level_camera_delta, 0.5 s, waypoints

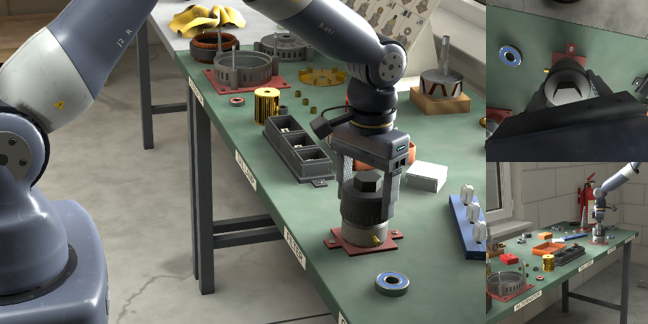R 183 578 1082, 0 100 0, -67 0 74, 75. Camera 649, 0 43 90, 100 0 0

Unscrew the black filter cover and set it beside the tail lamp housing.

R500498500500387499485
